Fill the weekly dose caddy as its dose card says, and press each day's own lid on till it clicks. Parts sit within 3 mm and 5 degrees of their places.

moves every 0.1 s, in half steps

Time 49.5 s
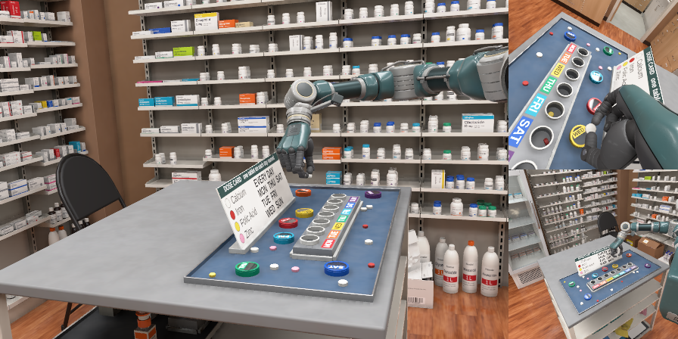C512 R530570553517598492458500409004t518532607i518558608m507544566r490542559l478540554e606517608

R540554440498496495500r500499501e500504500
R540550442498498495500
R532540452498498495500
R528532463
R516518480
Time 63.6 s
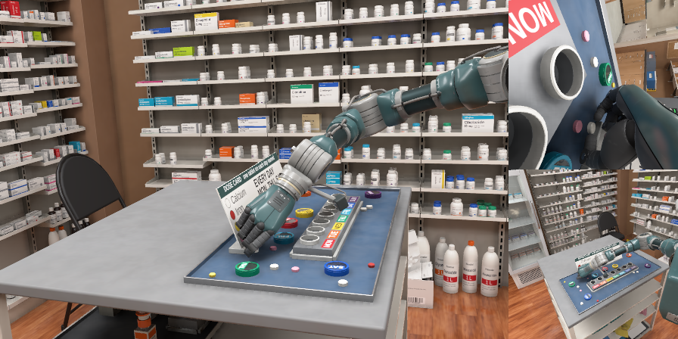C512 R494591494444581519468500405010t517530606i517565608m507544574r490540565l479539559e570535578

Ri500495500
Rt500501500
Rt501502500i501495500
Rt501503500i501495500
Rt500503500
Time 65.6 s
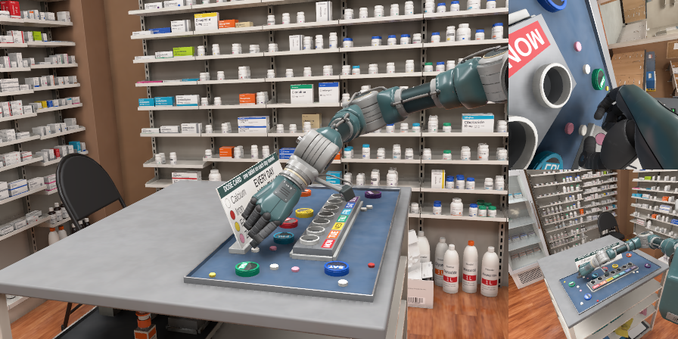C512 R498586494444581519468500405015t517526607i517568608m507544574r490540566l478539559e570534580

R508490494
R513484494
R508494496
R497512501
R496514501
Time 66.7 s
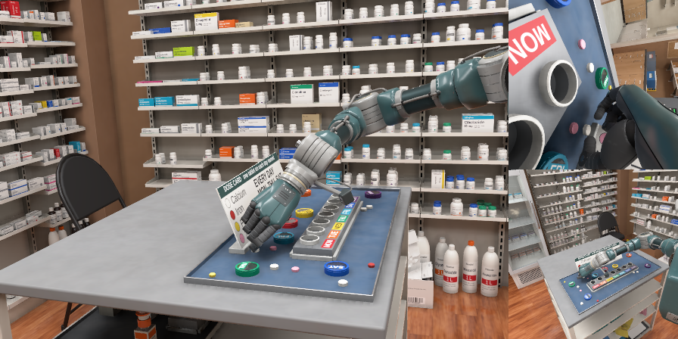C512 R497589494444581519468500405015t517526607i517568608m507544574r490540566l478539559e570535579

R488520504
R496512501
R500504500
R500504500
hold
Rt500503500i500498501
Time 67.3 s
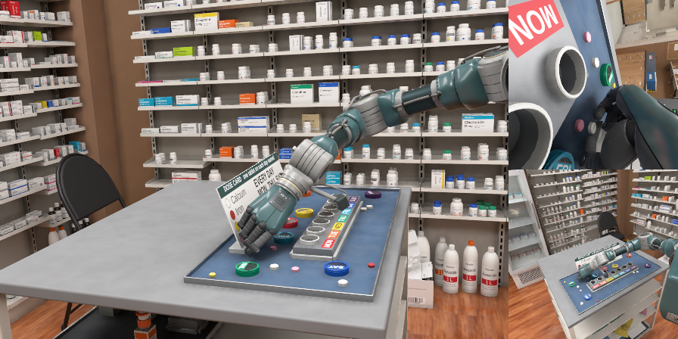C512 R495591495444581518469500405015t517526606i517568607m507544574r490540566l478539559e570536579

R500502500t500505500i500496501
hold
Ri501496501
Ri501495500
Rt501501500
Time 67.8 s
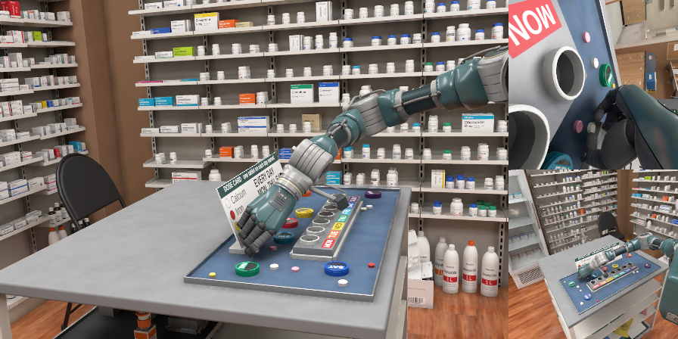C512 R495591494444581518469499405008t517531606i518565608m507544574r490540566l478539559e570536579

Rt500502500i500495500
R504502501t500503500i500495500
Rt500503500
Rt500503500i500497500
Rt500500499i500498499r500501499
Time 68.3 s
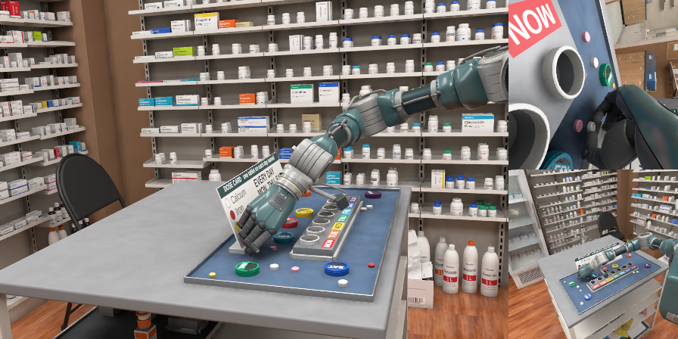C512 R495591495444581518469500405004t517534607i518561608m507544574r490540566l478539559e570536579

R504502501t501501498i501496498m500500497r500500497l501500498
R512496502
R524486504t501503499m500500497r500500497l501500497e508490513
R540478512m500500497r500500497e518484528
R555474519t500502500i500498500m500500497l500500498
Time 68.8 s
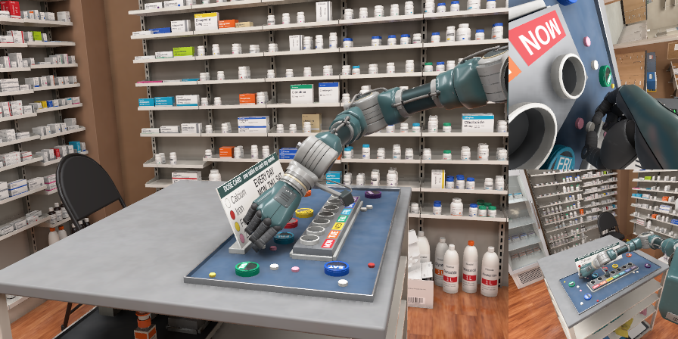C512 R499589496444581518468500405003t518533606i519559607m507544570r491540562l479539556e572534582

R570476531m500500497r499501498l500501498
R580476537
R585476543
R585478543
R579482541t500504498i500497499
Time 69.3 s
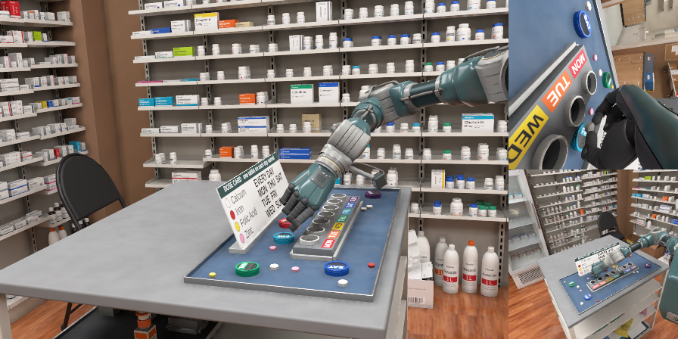C512 R519583507444581518469500405003t518533607i518559608m507544567r490541560l479540555e585530595

R570486537r500501499
R551496531i501496498m500500499r500501498l500500499
R532504524t500503499i500497499
R517506512m499500500r500501500
Rm500500501r500500501l501500501
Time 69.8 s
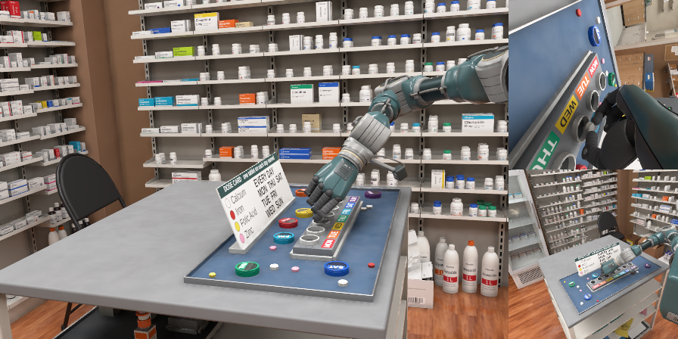C512 R530582515444581518469500405003t517533607i518559608m507544566r490542559l478540554e596527603

hold
R501500498
Rt500502499i500498499
R503502499t500501500i500499500
R503506499t500499500i500501500
R501504496t500498500i500502500
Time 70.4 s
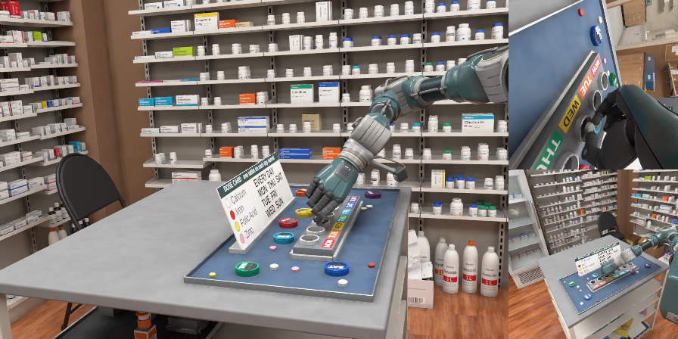C512 R530583515444581518469500405004t517533607i518559608m507544567r490542560l479540555e596527603

R499496496500502500500t500498500i500503500
R492488487499504497500t500496500i499505500m500500501r500500501
R481484474496510492500t500494501i499507500m500500504r500499503l500500502
R463488466491526482500t500496500m500500505r500498503e442506465
R453496464485544471500m499500505r500499503
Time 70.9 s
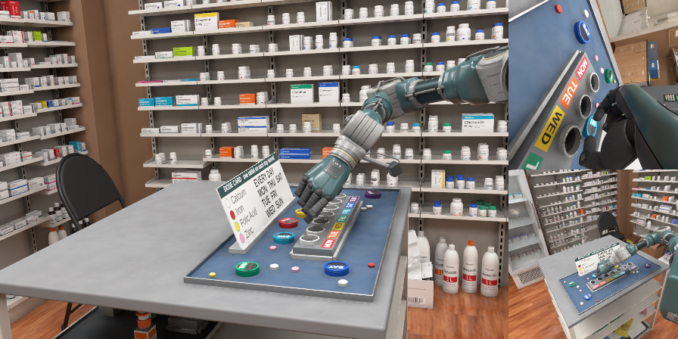C512 R525581510455586521456499410014t517527607i517567608m507544572r490540563l479540556e589528599

R451500466480552467500r500500502l500500502
R456502470477554469500r500500502
R458502475474554472500m500500501r500500502
R460504475471554475500l500499501
R455508471467554478500
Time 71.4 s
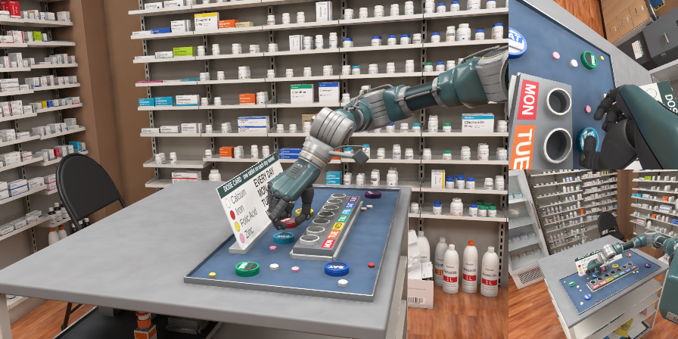C512 R515582503487598515422500437014t517527607i517568608m506543574r490540566l478540558e576533586

R452512468468552482500
R457518472477536488500l501500501
R466522477489518496500e483514475
R481516487496506501500
hold
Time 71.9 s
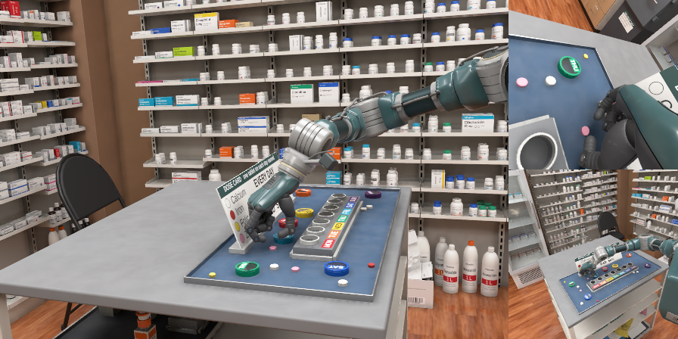C512 R505587496500600500408500460014t517527607i517568608m506543574r490540566l479540559e571538579

hold
hold
R503504499
R503512499
R503518499
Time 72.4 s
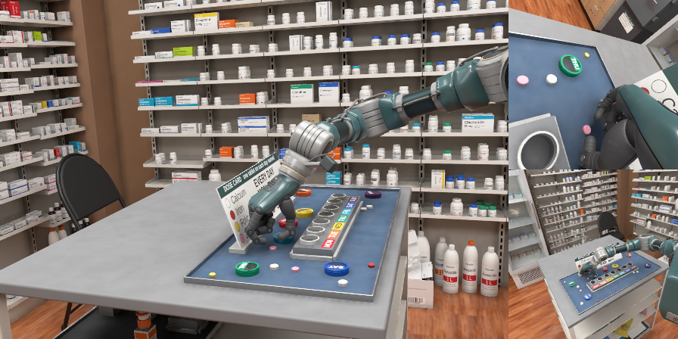C512 R506588496500600499408499460014t517527607i517568608m506543574r490540566l479540559e571538579

R503520497
R503520497
R503518499
hold
hold
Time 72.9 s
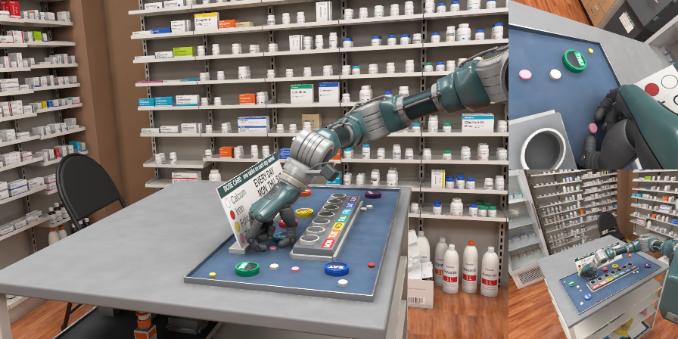C512 R506592496499600499408499460014t517527607i517567608m506543574r490540566l479540559e572540578

R503504499503502499500
hold
Rt500500499
Rt500503499i500498500
R504502499t500505500i500495501
R504500499
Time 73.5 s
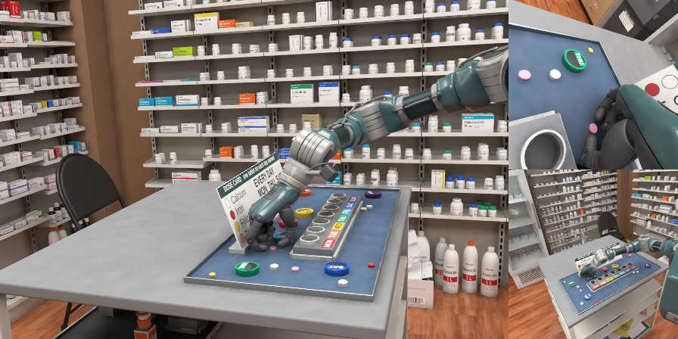C512 R506592496500600500408499461012t517528606i517567607m506543574r490540566l479540559e571540578

hold
Ri500495500
Rt500501500i500495500
Rt500502500i500495500
Rt500503500i500495500
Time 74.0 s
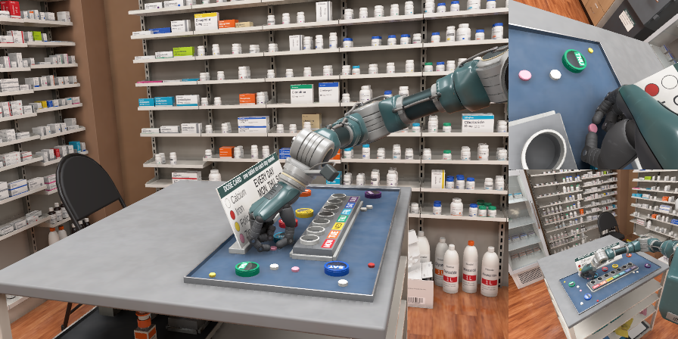C512 R506592496500600500408500461005t517532607i518561608m506543574r490540566l479540559e571540578

Rt500503500i500495500
Rt500499499i500499499
Rt501501498i501497498m500500499r500500499l500500499
R502500501t501503498m500500497r500500497l500500497
R502488505i501496499
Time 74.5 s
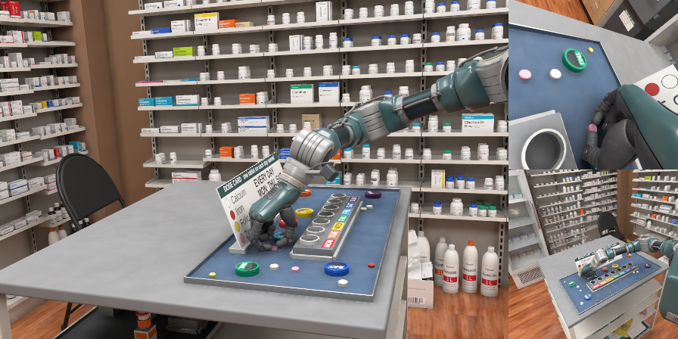C512 R506592496500600500408500461003t518533606i519558607m506544573r490540565l479540558e571540578

R504474512m500500497r500500497
R508462531t500503499m500500497r500500497l500500498
R514460550t500504498i500496498m500500497l500500498
R523466574m500500497r500500497l500501498
R533474586
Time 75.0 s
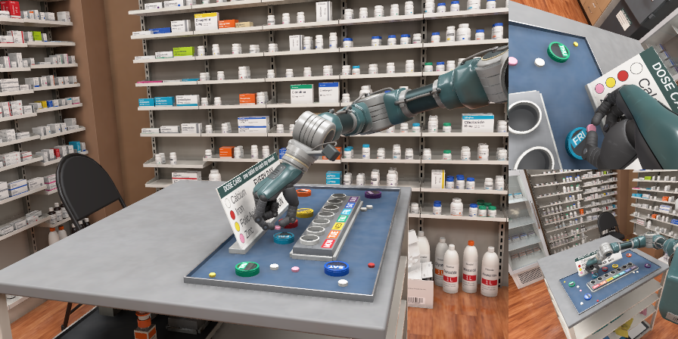C512 R509583509500600500408500461002t518534606i518558608m506544568r490540560l478540554e577535586

R541482593m500500497r500501498l500501498e569464569
R546486593498502499500e576460567
R548490591
R554492589m500501499r500501499l500500499
R556494588
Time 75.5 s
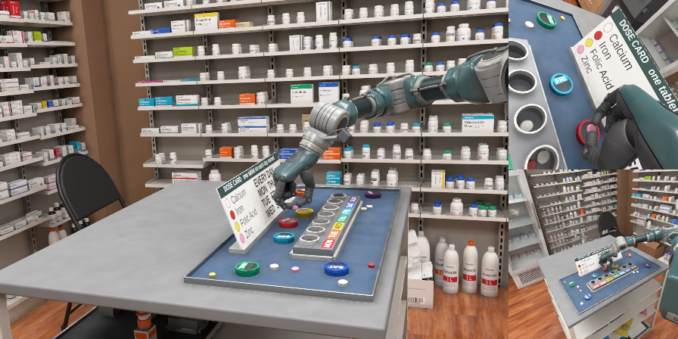C512 R519581531499600499408499462002t518534606i518558608m506544565r490541558l478541553e597526603

R559496585501502498500
R562498583
R565498580500502500500
R569500580
R571500576
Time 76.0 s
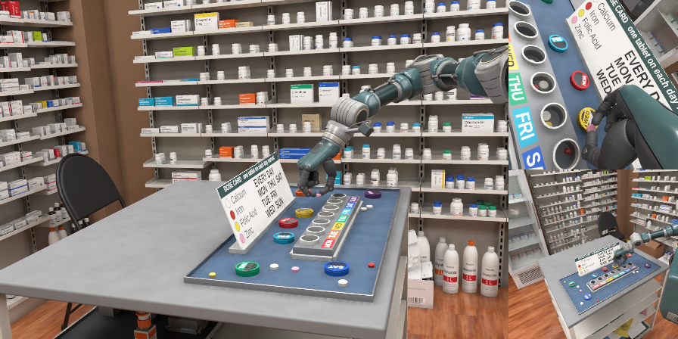C512 R536581556500600499407499463003t518534606i518558608m506545564r490541558l478541552e621513612

R569502569
R564504559
R553510542
R539514528
R521510514501502498500
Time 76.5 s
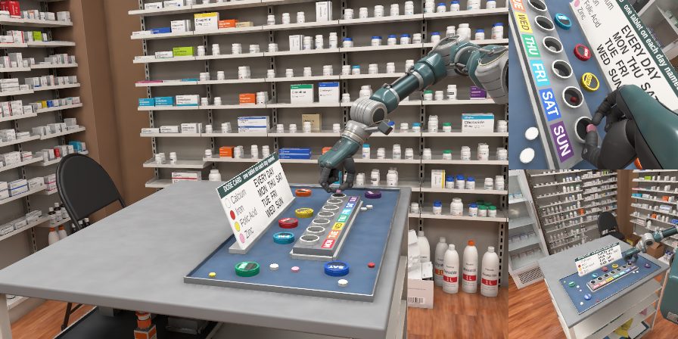C512 R549583568499600499407499463003t518534606i518558608m506545564r490541558l478541552e638501613

R508504503
hold
hold
hold
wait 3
R500504494t500502499i500498499
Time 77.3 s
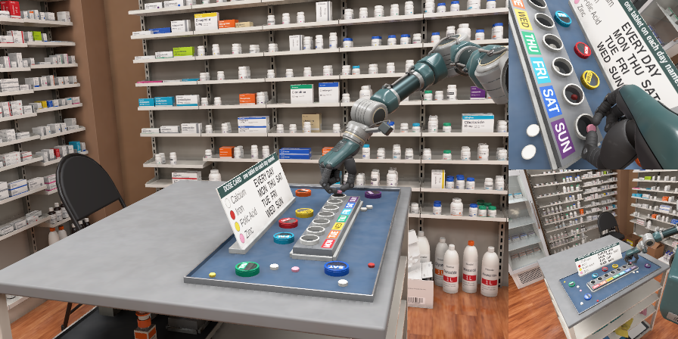C512 R549583568500600500407500464003t518534606i518558608m506545564r490541558l478541552e638501613

R500508494t501500500i500499500
R500506494t500499500i500501500
R500498494t500498500i500502500
R502488477t500497500i500503500
R503482456t500495501i499506500m500499502r500500502l500500502
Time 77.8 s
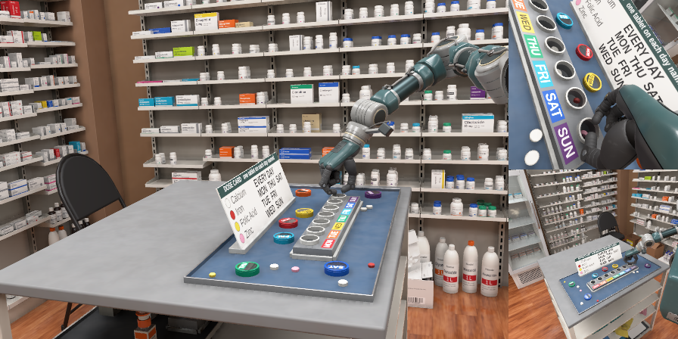C512 R549583566500600500407500464006t518532606i518560608m506545564r490541558l478541552e637501613

R500484428501494503500t500496500i499506500m500499505l500500503
R499490406502490501500m500500506r500499506l500499503
R497496393500482500500m500500506l500500503
R497498389500474500500m500500505r500499505
R499502387500466500500l500500502
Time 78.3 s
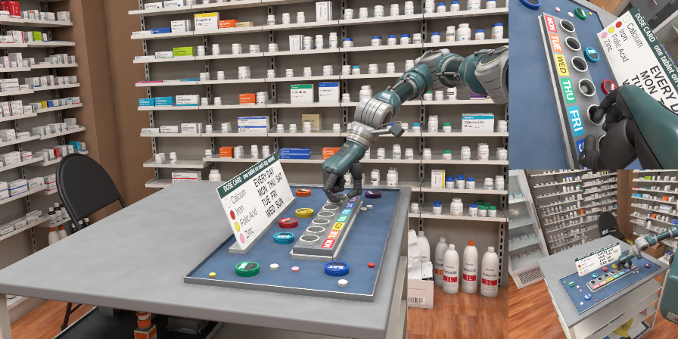C512 R549581541500600500413500450012t518528606i517566608m506543573r490540565l478541557e626510613

R499502387500462500500l501499503
R499502387498460499500e414550478
R498502385498460499500l501499502
R500502386500458500500
R501504388500458500500
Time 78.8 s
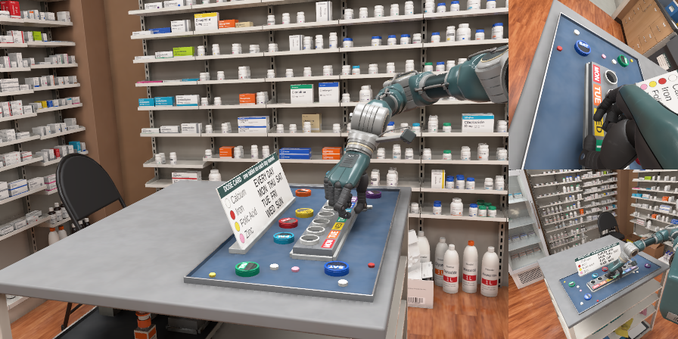C512 R549582512500600500437500423012t518528606i517566608m506543574r490540566l479539560e602524606

R499502387500460500500
R499504387498462499500
R499506387498464499500e412534431
R501506390499470502500
R502506392499478502500
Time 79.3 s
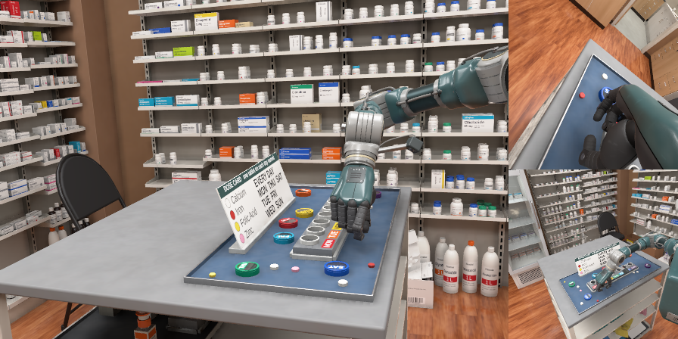C512 R549583484500600500464500407012t518528606i517566608m506543574r490540566l479539560e579535589

R502510399500486500500
R501514418
R502516441499498502500
R502510469
hold
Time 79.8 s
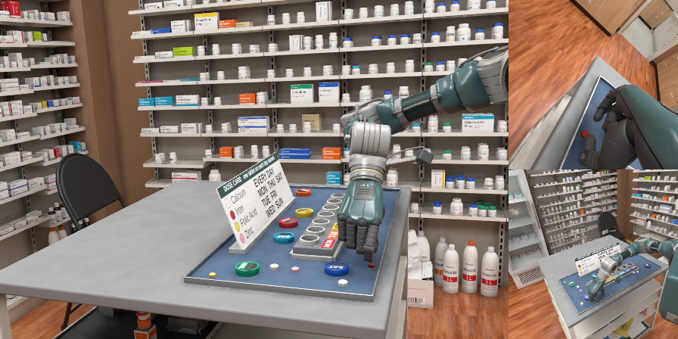C512 R550586468500600500468500405012t518528606i517566608m506543574r490540566l479539560e568541573

hold
hold
R503500499
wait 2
R503500499
hold
R503500499
hold
R503500499
R502508501
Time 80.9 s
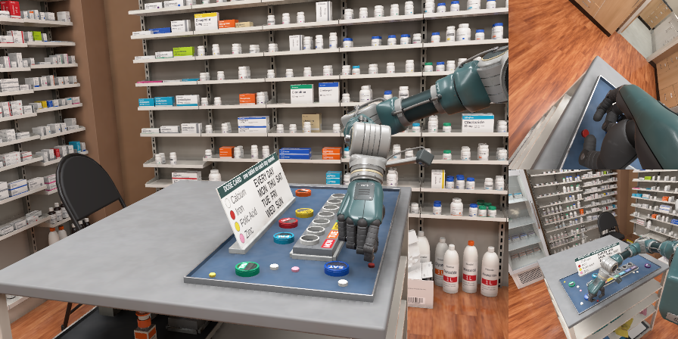C512 R550586468500600500468500405012t518528606i517566608m506543574r490540566l479539560e568541573

R503520503
R503530503501500498500
R502530501
R501522498
R503510497
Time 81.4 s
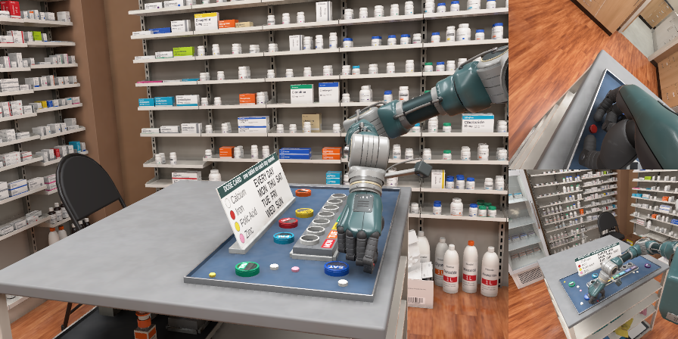C512 R549592469500600499468500405012t518528606i518565607m506543574r490540566l479539560e570544574

Ri500501501
Ri500502501
Rt499500500
Rt499505500i500496501
R504504499t500505500
R504502499
Ri500496501
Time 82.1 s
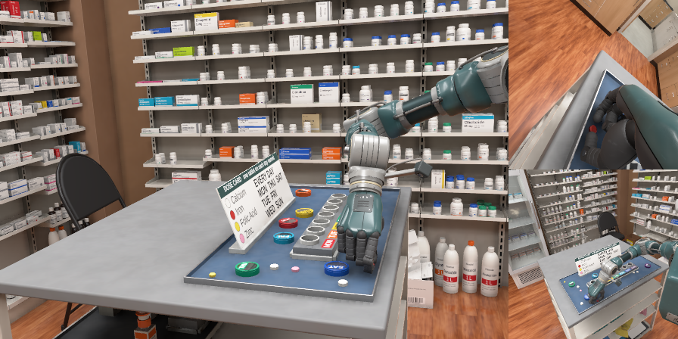C512 R549592468500600499468499405006t518532606i518563607m506544574r490540566l479539560e570544573

Rt500501500i501495500
R504504501t500502500
Rt500502500i501495500
Rt500503500i500496500
Ri500496500
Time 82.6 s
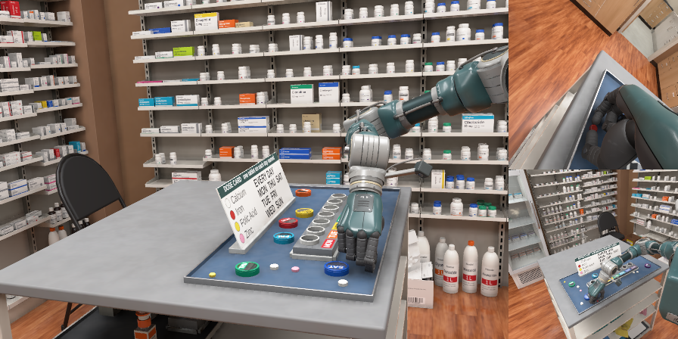C512 R550592468500600499468499405001t518535606i518559608m506544574r490540566l479539560e570544574

Rt500499500i499500500
Rt500500499i500498499l500500499
R499498504t501502498i501497498m500500497r500500497l500500497
R493486508
R478474520i500496499m500500497r500500497l501500497
R463468532t500502499m500500497r500500497l501501498e504466525
